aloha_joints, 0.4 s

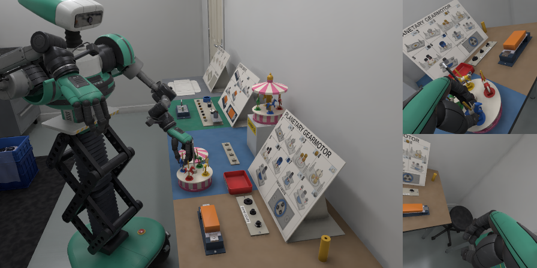R joints 128 77 -103 101 -99 79 -147, 502 -400 1211, -1 -1 -100, 99 -17 -1, 13, tips 15 33 124, 24 61 126, 6 61 125, -10 40 66, -21 39 60. L joints 38 28 -60 109 9 -77 75, 480 13 892, 9 -19 -98, -99 -12 -7, 11, tips 15 -34 125, 24 -59 126, 7 -60 125, -10 -42 56, -22 -42 51. Torso joints 322. Base. Camera 1063 -892 1512, -43 79 -43, 89 46 -4
[0.659, 0.482, -1.050, 1.901, 0.154, -1.346, 1.301, 0.11, 0.015, -0.034, 0.125, 0.024, -0.059, 0.126, 0.007, -0.060, 0.125, -0.010, -0.042, 0.056, -0.022, -0.042, 0.051, 2.238, 1.340, -1.804, 1.756, -1.722, 1.373, -2.563, 0.13, 0.015, 0.033, 0.124, 0.024, 0.061, 0.126, 0.006, 0.061, 0.125, -0.010, 0.040, 0.066, -0.021, 0.039, 0.060, 0.322, 0.000, 0.000, 0.000]

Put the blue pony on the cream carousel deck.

[0.659, 0.482, -1.050, 1.900, 0.154, -1.346, 1.301, 0.19, 0.015, -0.030, 0.125, 0.023, -0.064, 0.126, 0.006, -0.064, 0.125, -0.010, -0.042, 0.057, -0.021, -0.041, 0.051, 2.238, 1.340, -1.804, 1.756, -1.722, 1.373, -2.563, 0.13, 0.015, 0.033, 0.125, 0.024, 0.061, 0.125, 0.006, 0.061, 0.125, -0.010, 0.041, 0.066, -0.021, 0.039, 0.059, 0.322, 0.000, 0.000, 0.000]
